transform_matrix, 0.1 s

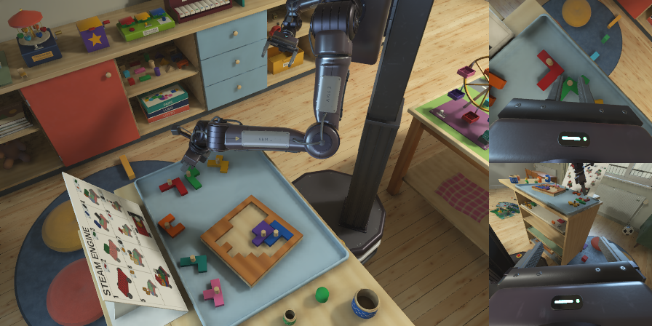R 360 -206 127, 4 95 -30, 97 3 23, 110. L 479 427 76, 50 2 -87, 4 -100 0, 28. Base. Camera -67 1155 1036, 28 -62 -74, -93 -36 -5
right matrix: -0.231 0.972 0.044 0.360 0.299 0.028 0.954 -0.206 0.926 0.234 -0.297 0.127; gripper: 0.110
left matrix: 0.868 0.042 0.495 0.479 0.036 -0.999 0.022 0.427 0.496 -0.001 -0.868 0.076; gripper: 0.028
base: 0.000 0.000 0.000

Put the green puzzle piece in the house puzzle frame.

right matrix: -0.232 0.972 0.044 0.361 0.298 0.028 0.954 -0.206 0.926 0.235 -0.297 0.127
left matrix: 0.862 0.042 0.505 0.479 0.038 -0.999 0.019 0.426 0.505 0.003 -0.863 0.064
